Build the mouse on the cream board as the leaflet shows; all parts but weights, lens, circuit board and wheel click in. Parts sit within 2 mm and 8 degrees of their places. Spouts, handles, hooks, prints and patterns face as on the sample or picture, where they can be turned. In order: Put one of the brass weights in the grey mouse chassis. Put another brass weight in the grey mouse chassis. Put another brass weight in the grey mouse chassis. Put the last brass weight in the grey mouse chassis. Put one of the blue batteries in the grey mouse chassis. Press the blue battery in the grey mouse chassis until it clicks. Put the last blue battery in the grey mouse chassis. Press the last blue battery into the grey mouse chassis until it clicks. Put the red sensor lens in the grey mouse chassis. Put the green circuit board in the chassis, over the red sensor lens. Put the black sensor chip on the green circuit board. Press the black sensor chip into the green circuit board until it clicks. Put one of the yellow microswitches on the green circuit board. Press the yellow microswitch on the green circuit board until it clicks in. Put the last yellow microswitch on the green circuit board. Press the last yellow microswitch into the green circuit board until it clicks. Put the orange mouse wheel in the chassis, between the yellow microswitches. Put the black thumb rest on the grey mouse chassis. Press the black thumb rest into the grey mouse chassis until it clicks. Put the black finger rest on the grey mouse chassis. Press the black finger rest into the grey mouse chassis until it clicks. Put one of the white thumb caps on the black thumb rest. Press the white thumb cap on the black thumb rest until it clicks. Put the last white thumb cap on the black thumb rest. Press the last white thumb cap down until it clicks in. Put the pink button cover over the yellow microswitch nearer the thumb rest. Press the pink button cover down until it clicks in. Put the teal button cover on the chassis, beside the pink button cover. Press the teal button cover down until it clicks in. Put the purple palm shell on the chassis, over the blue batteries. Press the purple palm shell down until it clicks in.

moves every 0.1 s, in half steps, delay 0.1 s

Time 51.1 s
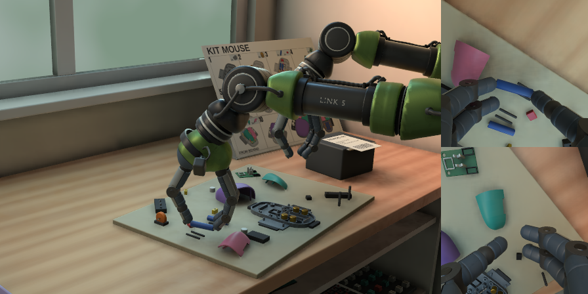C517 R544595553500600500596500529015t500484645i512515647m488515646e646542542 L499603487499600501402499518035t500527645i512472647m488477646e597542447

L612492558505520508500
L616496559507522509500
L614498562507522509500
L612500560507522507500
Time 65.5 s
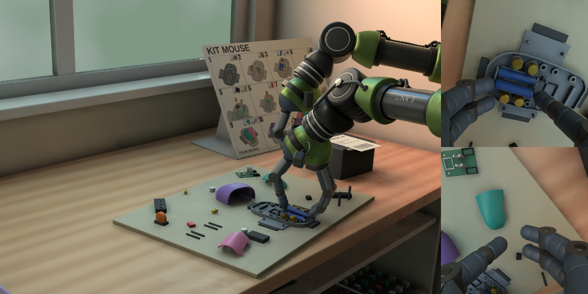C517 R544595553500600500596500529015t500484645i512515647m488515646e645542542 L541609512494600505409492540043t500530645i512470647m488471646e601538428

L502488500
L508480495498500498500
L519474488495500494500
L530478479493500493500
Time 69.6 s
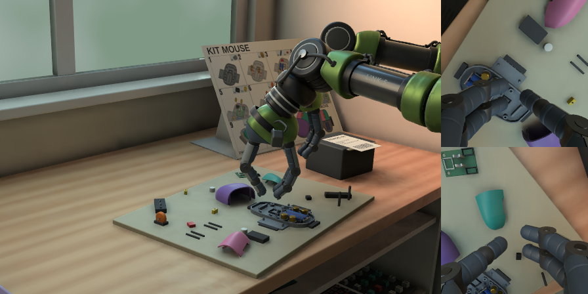C517 R544595554500600500596500529015t500484645i512515647m488515646e645542542 L524599505501600501400501498010t500513645i512486646m488487646e600541438

L380498485498416502500
L388502484498422502500
L402512487498440502500t500501500
L419524490498460502500
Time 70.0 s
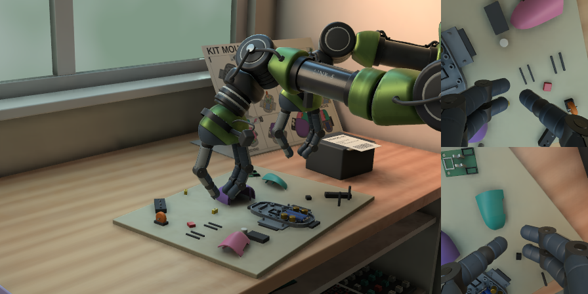C517 R544595553500600500596500529015t500484645i512515647m488515646e646542542 L503599502501600501413501451011t500514646i512486647m488486647e586542453

L437534492498480500500
L453536492
L471526495
L488512497500500502500
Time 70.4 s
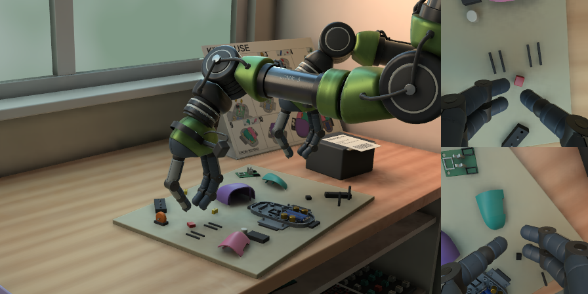C517 R544595553500600500596500529015t500484645i512515647m488515646e646542542 L492605500501600500420501440011t500515646i512486647m488486647e576541460

hold
hold
hold
L502512500500498500500
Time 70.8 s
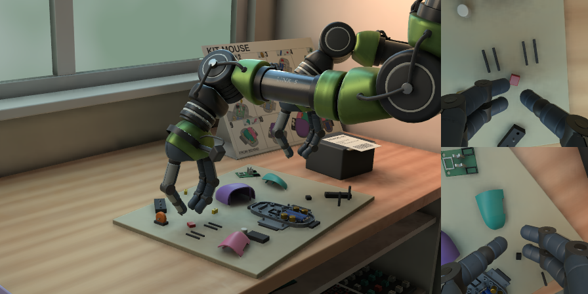C517 R544595553500600500596500529015t500484645i512515647m488515646e646542542 L491606500500600500420500440011t500515646i512486647m488486647e575541461

L502524500500496500500
L502528500
L502522500
hold
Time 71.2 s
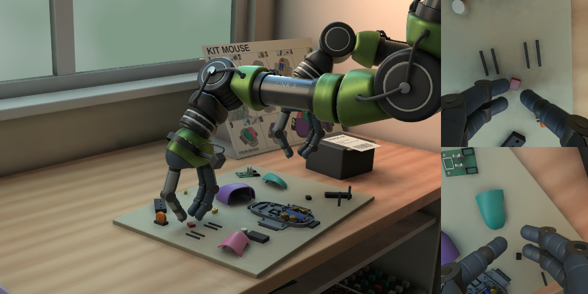C517 R544595553500600500596500529015t500484645i512515647m488515646e646542542 L491610500500600500421500439011t500515646i512486647m488486647e574541461

hold
hold
Lt500495500i500504500m500505500
Lt500494500i500505500m500506500
Li500505500
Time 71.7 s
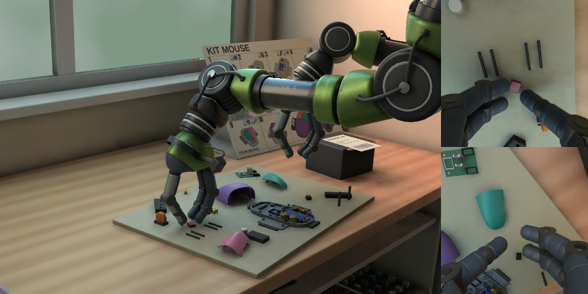C517 R544595553500600500596500529015t500484645i512515647m488515646e646542542 L491611500500600500421500439010t500514646i512487647m488487647e574541461

Lt500494500i500506500m500506500
Lt500495500i500506500m500505500
Lt500496499i500503499m500503499
Lt500493497i500506498m500506498
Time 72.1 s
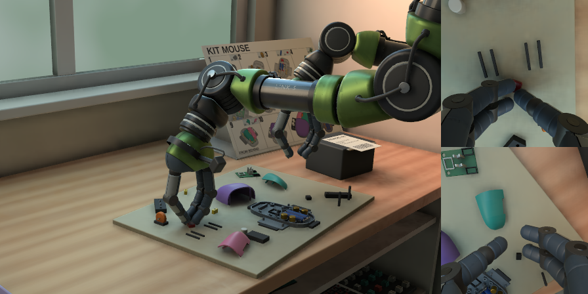C517 R544595553500600500596500529015t500484645i512515647m488515646e646542542 L491611500500600500421500439000t500507646i512493647m488494647e574541461

Lt500493496i500506497m500506497
Lt500493497
hold
hold
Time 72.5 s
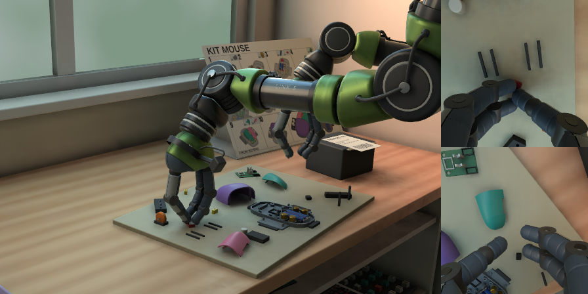C517 R544595553500600500596500529015t500484645i512515647m488515646e646542542 L491611500500600500421500439000t500506645i512493647m488497646e574541461

hold
hold
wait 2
L502492500
L504482500
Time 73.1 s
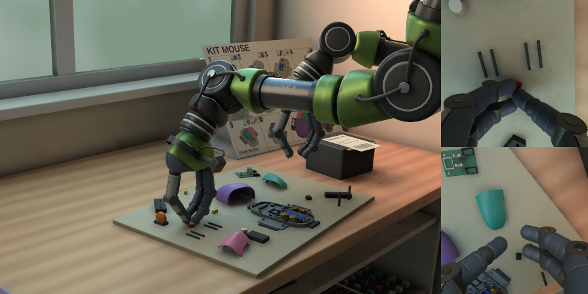C517 R544595553500600500596500529015t500484645i512515647m488515646e646542542 L491611500500600500421500439000t500506645i512493647m488497646e574541461

L510464503500508500500
L523452510500518500500
L550460521498542500500
L577476531498562498500
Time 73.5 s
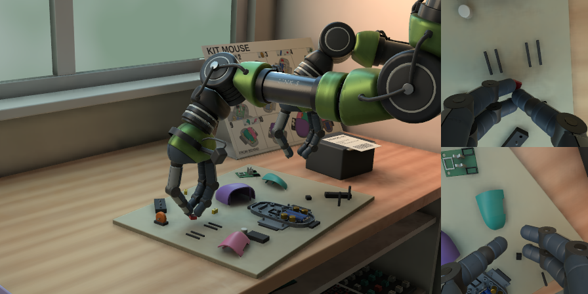C517 R544595553500600500596500529015t500484645i512515647m488515646e646542542 L492606501500600500418500442000t500506645i512493647m488497646e576541460

L594492539498578498500
L600496543500584496500
L601500545500586496500
L600500543500586496500
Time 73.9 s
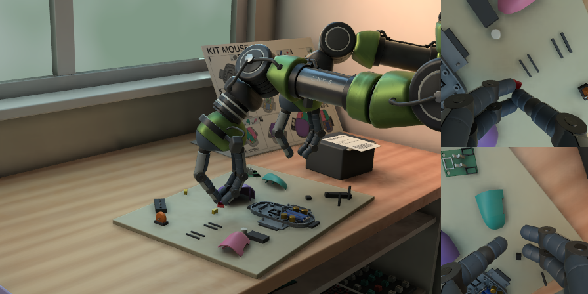C517 R544595553500600500596500529015t500484645i512515647m488515646e646542542 L507603507501600498402501481000t500506645i512493647m488497646e587542453

L596502541500582496500
L592506540499574494500
L577518533502552496500
L561528526502530496500
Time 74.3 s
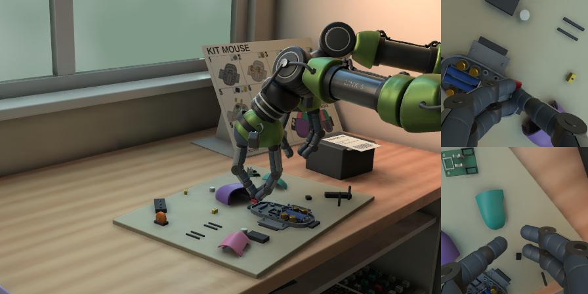C517 R544595553500600500596500529015t500484645i512515647m488515646e645542542 L523603515502600496405503530000t500506645i512493647m488497646e594542445

L536524515
hold
L506502501
hold
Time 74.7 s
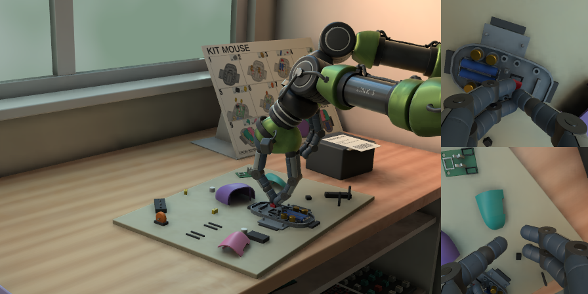C517 R544595553500600500596500529015t500484645i512515647m488515646e645542542 L531607518503600496410504543000t500506645i512493647m488497646e594542443

hold
L498504498501492490500
L496508496502484480500
L494510499502486482500
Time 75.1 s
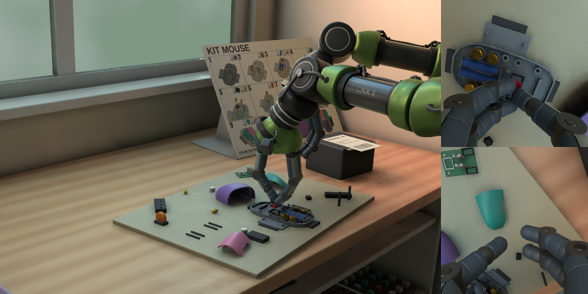C517 R544595553500600500596500529015t500484645i512515647m488515646e645542542 L531607518505600496409506542000t500506645i512493647m488497646e594542443

L498508498
L504508500499498508500
L506506499496498520500
L508504499498500520500
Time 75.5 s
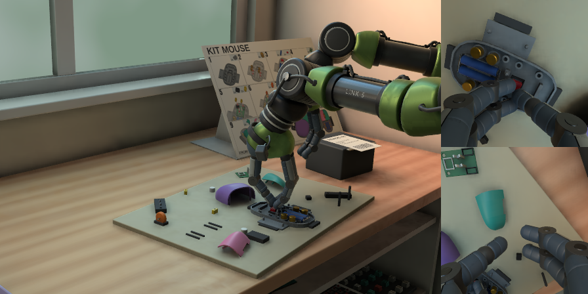C517 R544595554500600500596500529015t500484645i512515647m488515646e646542542 L531609518510599497407510536000t500506645i512493647m488497646e593542444

L504500500
hold
hold
hold
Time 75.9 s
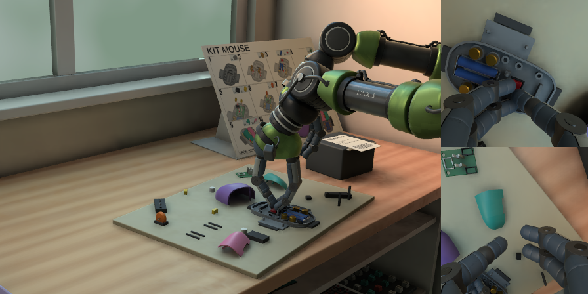C517 R544595553500600500596500529015t500484645i512515647m488515646e646542542 L531610518503600497407504536000t500506645i512493647m488497646e594542443

Lt500495498i500506498m500502499
Lt500500499i500502498m500498500
Lt500505500i500498499m500494501
Lt500506500i500497499m500493500
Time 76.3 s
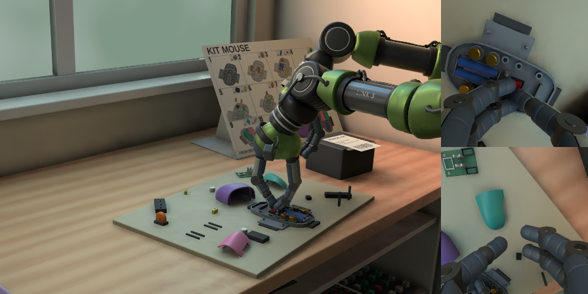C517 R544595553500600500596500529015t500484645i512515647m488515646e645542542 L531610518503600497407504536000t500506645i512493647m488496646e594542443

Lt500506500i500496500
Lm500496500
hold
hold
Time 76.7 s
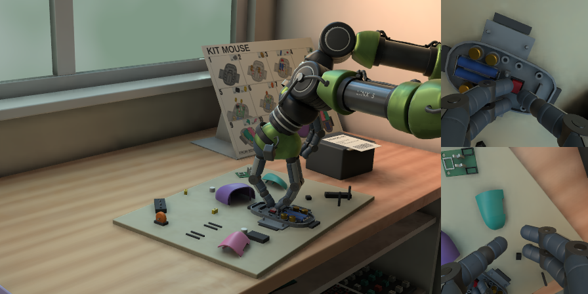C517 R544595553500600500596500529015t500484645i512515647m488515646e645542542 L531610518503600497407504536005t500512645i512489646m488490646e594542443

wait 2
L502496498
L502492498
L502484500
L502476500
L502476500
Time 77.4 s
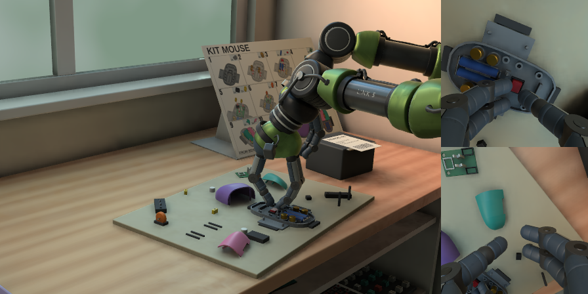C517 R544595553500600500596500529015t500484645i512515647m488515646e646542542 L531609518503600497407504536006t500512645i512489646m488489646e594542443

hold
hold
hold
hold
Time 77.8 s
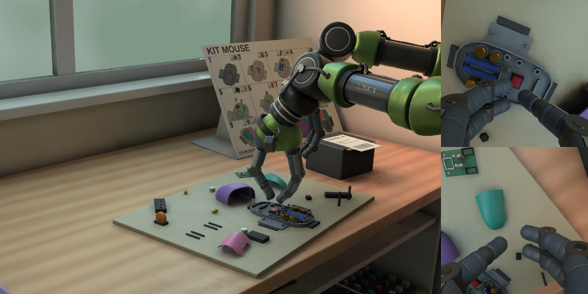C517 R544595553500600500596500529015t500484645i512515647m488515646e646542542 L531606518503600497407504536006t500512645i512489646m488489646e594542442

R483480514 L483476486t500505500i500495500m500495500
R465464529 L463452469500496500500
R436464550 L441440451498478502500
R422478564 L432446442498456502500
R420500566 L428464440498428504500
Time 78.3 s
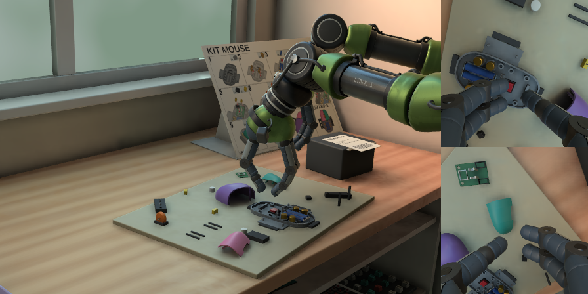C517 R538591558500600500596500529015t500484645i512515647m488515646e639541543 L526600514503600497405504532015t500517645i512485646m488485646e595542443

R429522559 L430482442500406504500
R448542545 L432494444499392506500
R461556534 L434498444499388506500
R472560525 L434498444499388506500
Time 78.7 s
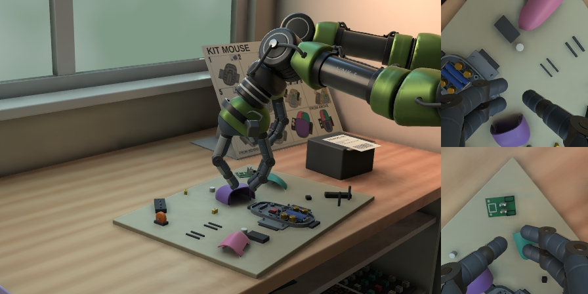C517 R525593568500600500596500529015t500484645i512515647m488515646e625537549 L513595504503600498402503482016t500517645i512484647m488484646e592542448

R478554518 L434498444500388504500
R487536511 L435498446500392504500
L439498450498398504500
L452498458498418502500
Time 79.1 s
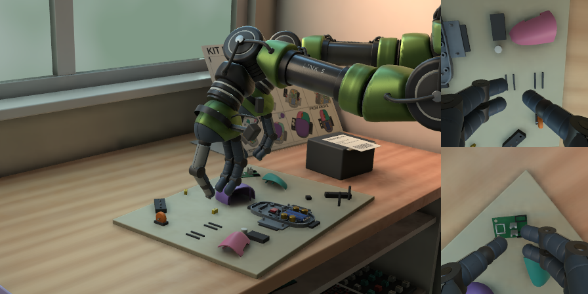C517 R521603572500600500596500529015t500484645i512515647m488515646e619535551 L502595494501600500434501425016t500517645i512484647m488484646e582542456

L467496469498438502500
L482496482500464500500
hold
hold
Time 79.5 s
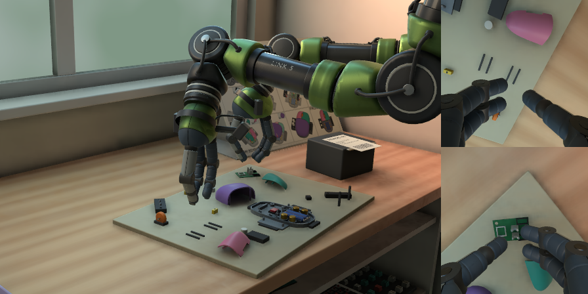C517 R520604572500600500596500529015t500484645i512515647m488515646e619535551 L494595488500600500471500404016t500517645i512484647m488484646e574541460

hold
R502516500
R502530498500498500500
R502536498
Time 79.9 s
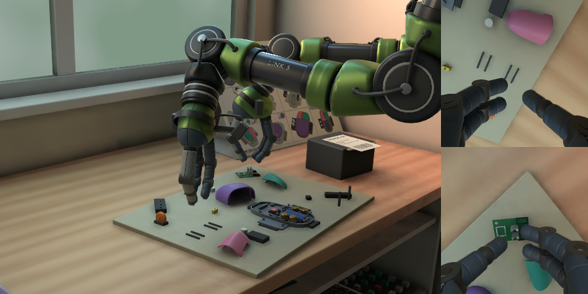C517 R520604572500600500596500529015t500484645i512515647m488515646e619535551 L494595488500600500473500404016t500517645i512484647m488484646e573541460

R502526498
R502516500
R502506500
hold
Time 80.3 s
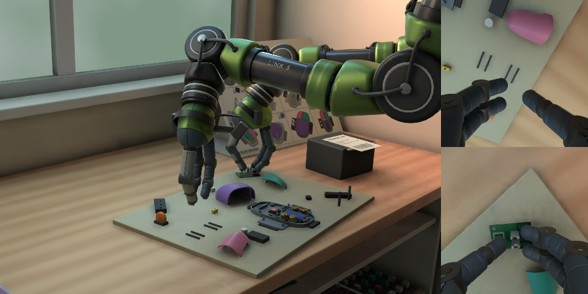C517 R520610572500600500596500529015t500484645i512515647m488515646e618534551 L494595488500600500473500404016t500517645i512484647m488484646e573541460

hold
Rt500504500i500495500m500496500
Rt500505500
Rt500505500i500494500m500495500
Rt500505500i500494500m500495500
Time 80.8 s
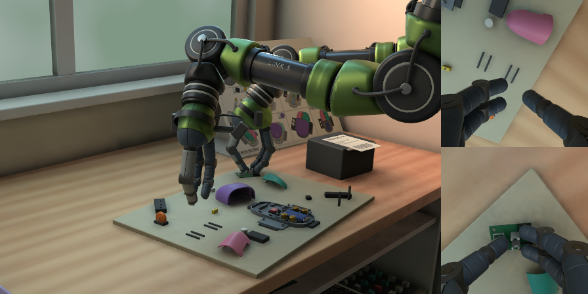C517 R520610572500600500596500529010t500486645i512512647m488513646e618534552 L494595488500600500472500404016t500517645i512484647m488484646e573541460

Rt500505500i500494500m500495500
Rt500501500i500498499m500499500
Rt500504498i500497498m500498499
Rt500505497i500496497m500497498
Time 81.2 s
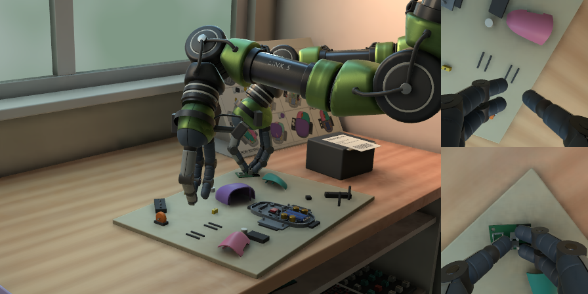C517 R520610572500600500596500529004t500489646i512509648m488510647e618534552 L494595488500600500472500404016t500517645i512484647m488484646e573541460

Rt500506497i500495498m500496498
Rt500505498
Rm500495499
Rt500503499i500499500
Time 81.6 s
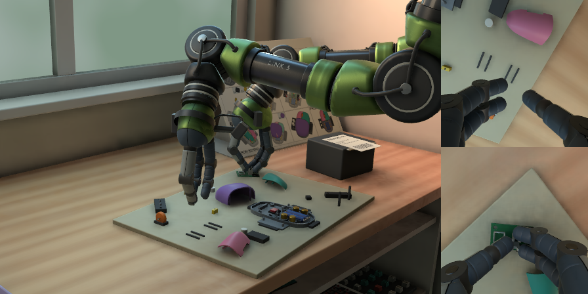C517 R520610572500600500596500529001t500490645i512507646m488511647e618534552 L494595488500600500472500404016t500517645i512484647m488484646e573541460

hold
Rm500495498
hold
hold
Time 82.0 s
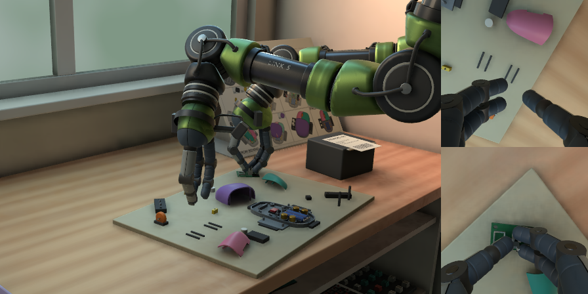C517 R520610572500600500596500529001t500490645i512507646m488510647e618534552 L494595488500600500472500404016t500517645i512484647m488484646e573541460

R502496500
R502490500
R502480500
R504458496500494500500
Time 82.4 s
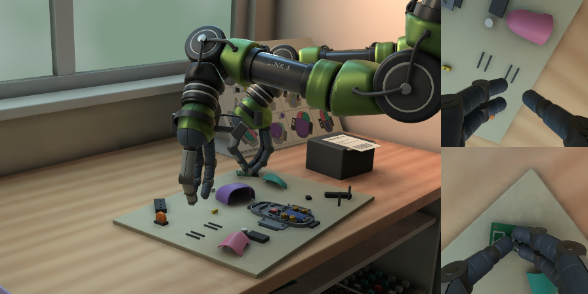C517 R520610572500600500596500529001t500490645i512507646m488510647e618534552 L494595488500600500472500404016t500517645i512484647m488484646e573541460

R505444487500486500500
R507450467500462500500
R509470449500438500500
R510488435500420500500
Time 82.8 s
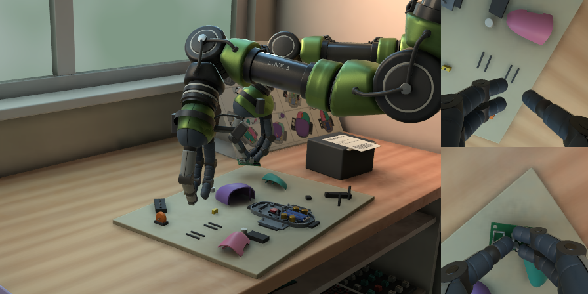C517 R521602570500600500593500538001t500490645i512507646m488510647e619535551 L494595488500600500472500404016t500517645i512484647m488484646e573541460

R510496431500414500500
R510498431500414500500i500500501
R512498431500414498500
R512500431498414498500
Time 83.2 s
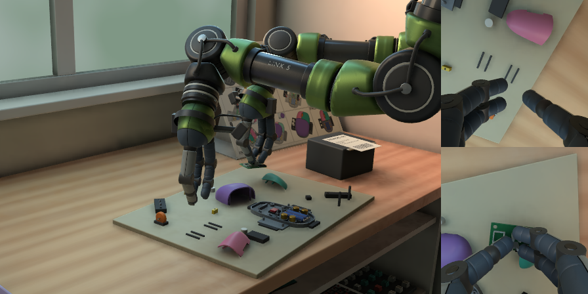C517 R522601558500600501563500577001t500490645i512507646m488510647e617534550 L494595488500600500472500404016t500517645i512484647m488484646e573541460

R512498431498412498500
R512498431498412500500i500499499m500494498
R511498429498414500500t500504499i500498499
R512498431500414500500t500503499i500499499m500495498
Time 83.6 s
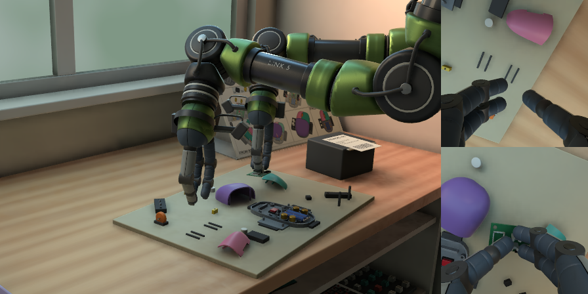C517 R524601546500600501515499599001t500490645i512507647m488510647e611532548 L494595488500600500472500404016t500517645i512484647m488484646e573541460

R512498431500414498500
R512498431500414498500
R512498431500414498500t500503499i500501500
R514500430500414500500
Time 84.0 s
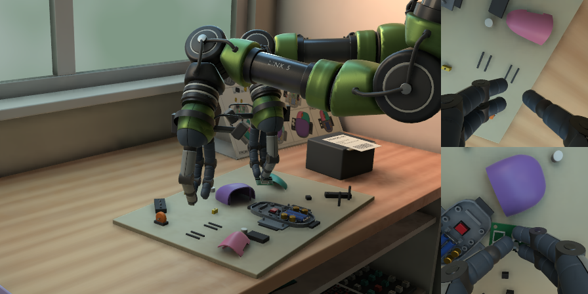C517 R526601534500600501463499593001t500490645i512506646m488510647e604528544 L494595488500600500472500404016t500517645i512484647m488484646e573541460

R514502432500420500500
R512512437498440500500i500498499
R511520447500462498500
R507518465
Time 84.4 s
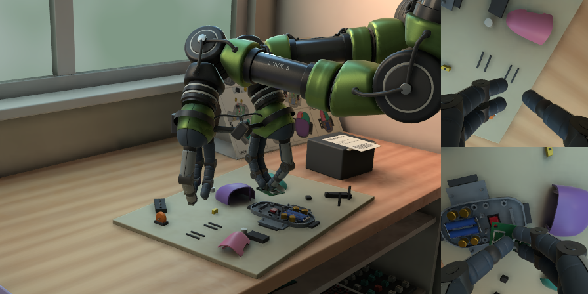C517 R528602522500600500425499566001t500490645i512507647m488510647e599524537 L494595487500600500472500404016t500517645i512484647m488484646e573541460

R504510484500494500500
hold
hold
hold
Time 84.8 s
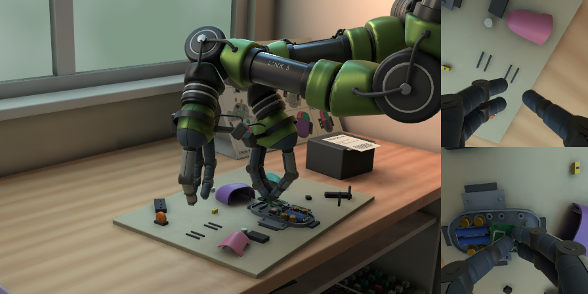C517 R528604518500600500420500560001t500490645i512506646m488510647e597523535 L494595488500600500472500404016t500517645i512484647m488484646e573541460

R502500502502486502500
R502502500504472504500
R502502498507462505500
R504502498507462505500
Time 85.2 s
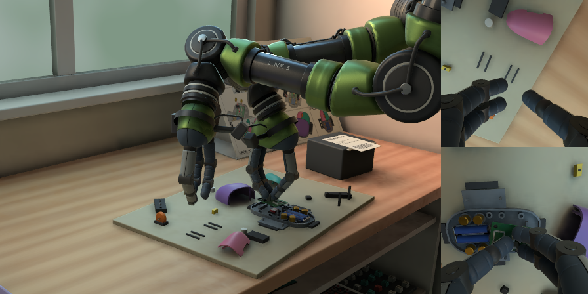C517 R528604518499600501416499554001t500490645i512506646m488510647e596522534 L494595488500600500472500404016t500517645i512484647m488484646e573541460

R504506500504472504500
R504508500502484502500
R504510502
R502508500
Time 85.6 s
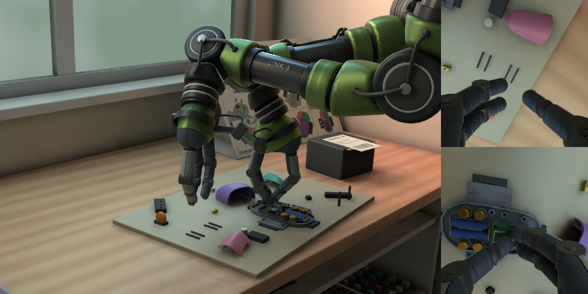C517 R528606517496600504407495538001t500490645i512506646m488510647e596522532 L494595487500600500472500404016t500517645i512484647m488484646e573541460

R502508502
R502508500
hold
hold
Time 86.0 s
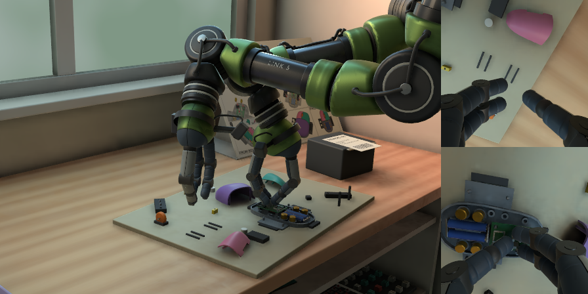C517 R528607518496600504407495537001t500490645i512506646m488510647e595521532 L494595488500600500472500404016t500517645i512484647m488484646e573541460

hold
Rt500502499i500499500m500497498
Rt500501500i500499500m500499500
Rt500499500i500501500m500501500
Rt500498500i500503500m500502500
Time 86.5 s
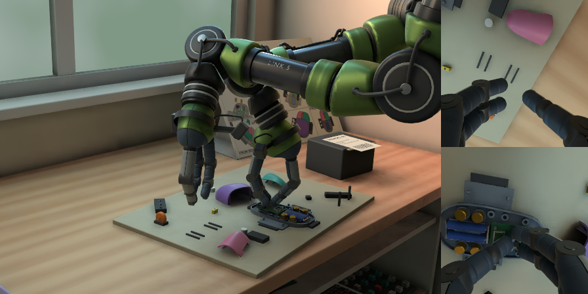C517 R528608517496600504407495537001t500490645i512506646m488510647e595521532 L494595488500600500472500404016t500517645i512484647m488484646e573541460

Rt500496500i500504500m500503500
Ri500504500m500503500
Ri500505500
Rm500501500
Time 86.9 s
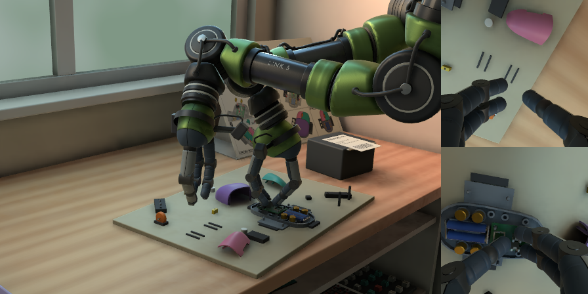C517 R528608517496600504407495537007t500487645i512509646m488513647e595521532 L494595488500600500472500404016t500517645i512484647m488484646e573541460

hold
hold
Ri500501501
R502492502
R502486502502500502500
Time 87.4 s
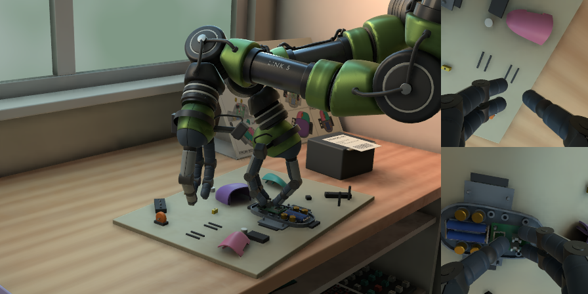C517 R528608517496600504407495537011t500486646i512513646m488514647e595521532 L494595488500600500472500404016t500517645i512484647m488484646e573541460

R504480500505502506500
R504476498507502509500
R504480500
R504488500
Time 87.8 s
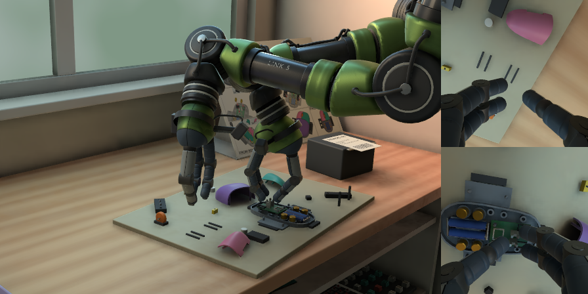C517 R528605518494600506408492538011t500486646i512513647m488514647e598524532 L494595488500600500472500404016t500517645i512484647m488484646e573541460

R502496500500500502500
hold
hold
R513488509500500518500
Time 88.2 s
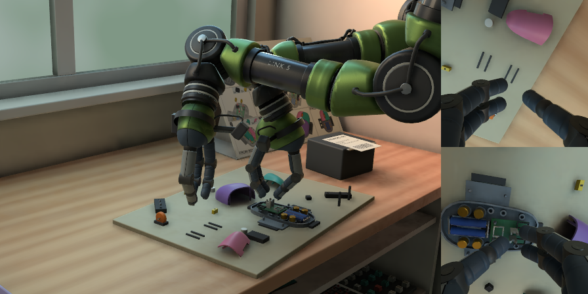C517 R528604518492599507408490538011t500486646i512513647m488514647e600525532 L494595488500600500472500404016t500517645i512484647m488484646e573541460

R526476518497504532500
R543466530491524533500
R550464537486548521500
R546474538482572500500
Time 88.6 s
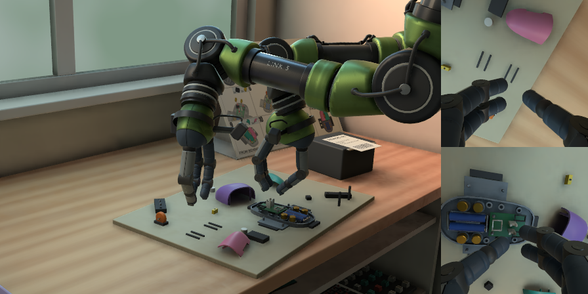C517 R531601520479598506412478541011t500486646i512513647m488514647e613533535 L494595487500600500472500404016t500517645i512484647m488484646e573541460

R537488533480586482500 L500500500
R531496529481596472500
R531498529483598473500
R535498529486600479500
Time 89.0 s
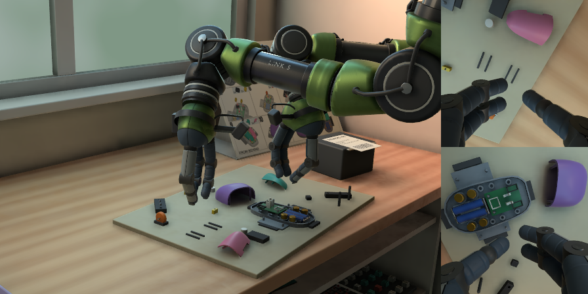C517 R538598526486599504441489580011t500486646i512513647m488514647e622537539 L494595488500600500472500404016t500517645i512484647m488484646e573541460

R539500530489598485500
R543514532493582491500
R543528534495560494500
R541540532498534498500
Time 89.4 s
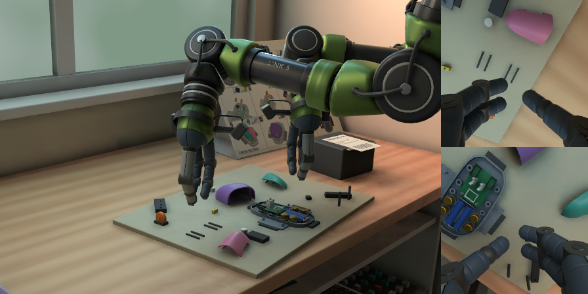C517 R544598531499600501494499600011t500486646i512513647m488514647e630539542 L494595487500600500472500404016t500517645i512484647m488484646e573541460

R535542529
R524530520
hold
hold
